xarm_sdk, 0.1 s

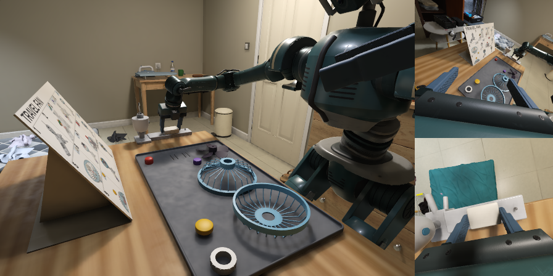R 448 -475 38, 5 -36 -93, -99 -12 0, 66. L 411 287 348, 51 -74 -44, -79 -60 9, 110. Base. Camera 632 473 362, -33 -87 -36, -94 35 2
right.set_servo_cartesian([448.3, -474.6, 38.3, -179.8, -21.4, -83.3])
right.set_gripper_position(509)
left.set_servo_cartesian([410.9, 286.7, 347.9, 168.6, -63.6, -42.6])
left.set_gripper_position(850)
base.move(0.0, 0.0, 0.0)

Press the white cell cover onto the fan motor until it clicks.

right.set_servo_cartesian([448.0, -474.5, 24.6, -180.2, -21.0, -83.0])
right.set_gripper_position(433)
left.set_servo_cartesian([412.0, 285.4, 347.8, 168.6, -63.5, -42.6])
base.move(-0.1, 0.0, 0.0)
